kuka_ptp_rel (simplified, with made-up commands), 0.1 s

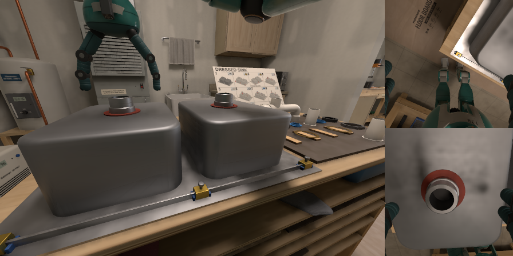R joints 97 60 -61 98 -81 100 0, 482 -175 191, 0 1 -100, -50 -87 -1, 120, tips 0 -69 146, 12 68 147, -12 68 147. L joints 122 46 -66 77 -68 110 -25, 468 72 349, 0 0 -100, 0 -100 0, 126, tips 0 75 145, 12 -74 147, -12 -74 147. Torso joints 466. Base. Head -46 20. Camera 172 -67 196, 65 -67 -34, -72 -70 0

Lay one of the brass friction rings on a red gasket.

R: PTP_REL {A1 -1.09, A2 3.09, A3 0.84, A4 2.49, A5 0.79, A6 -0.04, A7 -0.58}
R: GRIP(101.6)
R: SET_thumb({thumb_x 0.0, thumb_y 2.5, thumb_z 0.5})
R: SET_index({index_x 0.0, index_y -3.4, index_z 0.3})
R: SET_middle({middle_x 0.0, middle_y -3.4, middle_z 0.3})
